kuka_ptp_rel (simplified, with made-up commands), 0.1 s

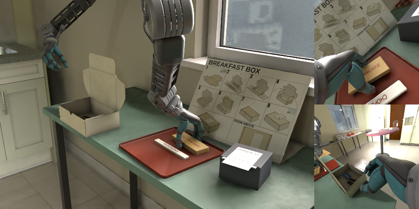R joints -61 48 17 105 118 -60 -61, 138 -339 1004, -38 58 -72, 83 56 1, 37, tips 15 21 125, 24 72 125, 6 72 125, -10 40 66. L joints 18 51 -122 99 44 -42 -104, -123 286 821, -1 -1 -100, 100 0 -1, 69, tips 15 -5 124, 21 -89 125, 4 -89 125, -13 -89 122. Torso joints 623. Base. Camera 507 1123 1330, -48 -81 -33, -86 51 0

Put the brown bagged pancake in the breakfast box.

R: GRIP(36.5)
L: GRIP(62.6)
L: SET_thumb({thumb_x 0.0, thumb_y -5.3, thumb_z 0.0})
L: SET_index({index_x 0.1, index_y 4.2, index_z 0.0})
L: SET_middle({middle_x 0.0, middle_y 4.8, middle_z 0.0})
L: SET_ring({ring_x 0.0, ring_y 5.2, ring_z 0.0})
